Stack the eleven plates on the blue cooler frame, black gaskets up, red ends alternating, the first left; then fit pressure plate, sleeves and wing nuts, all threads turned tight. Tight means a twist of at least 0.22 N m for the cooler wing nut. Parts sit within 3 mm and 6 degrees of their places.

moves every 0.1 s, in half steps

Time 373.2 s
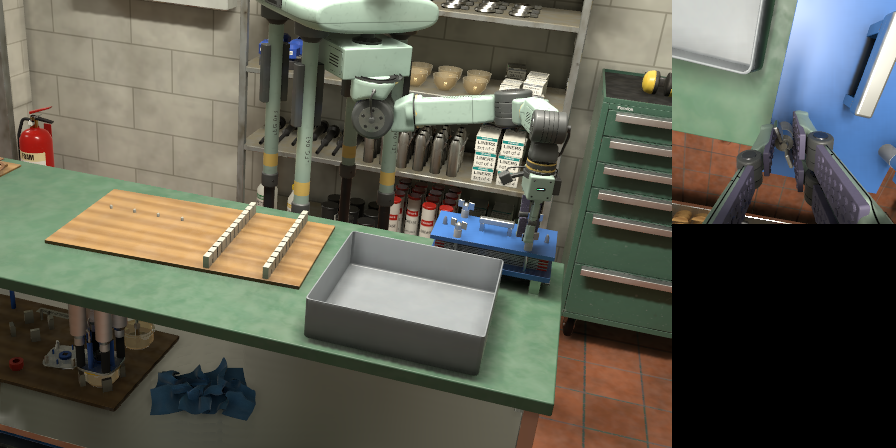C524 R619673649500600500516500599015e621628738

R502500505501584498500
R503500504500560500500
R503500504500548500500
R504500502500542500500
R502500501501528498500e499492502
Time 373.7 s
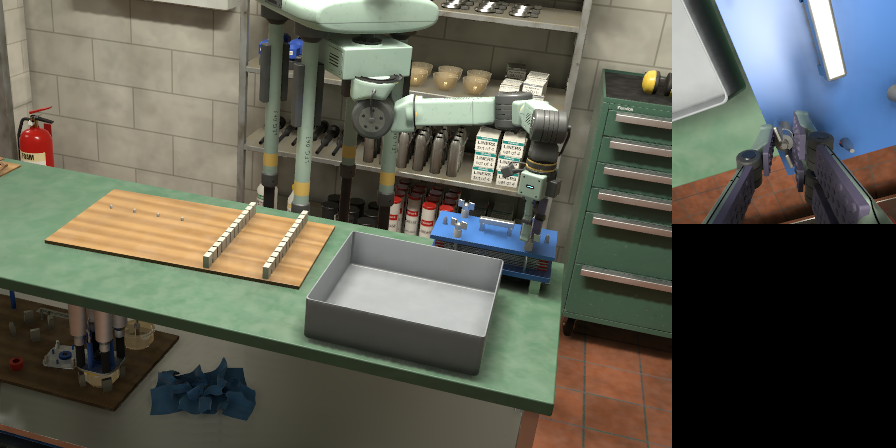C524 R619673650500600500561500579016e622629739

R502500501
hold
R502500501500502500500
hold
R502500501500506500500
R502500501500510500500
hold
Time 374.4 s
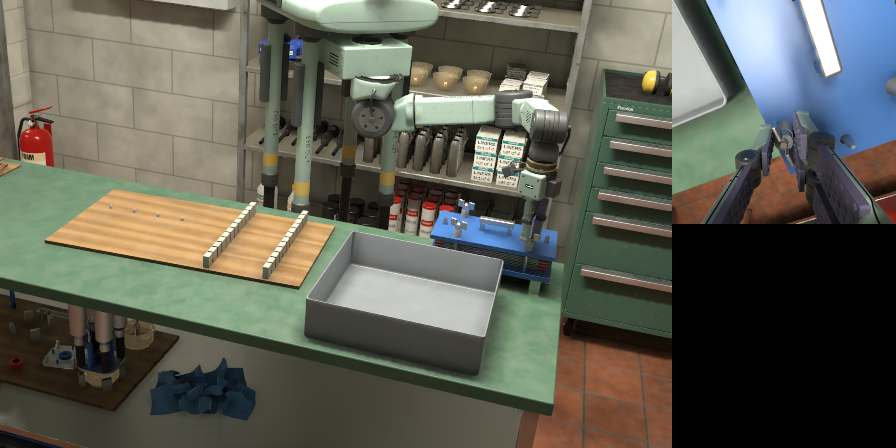C524 R619673650500600500564500577017e621628739

hold
R500500500500500500500
hold
hold
hold
R500500500500500500500
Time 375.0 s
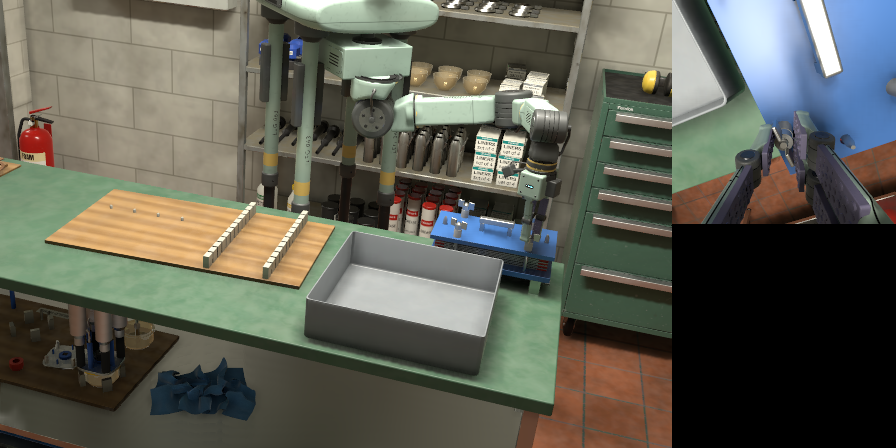C524 R619673650500600500563500578017e621628739

hold
hold
hold
R500500500500502500512
R500500500500506500500
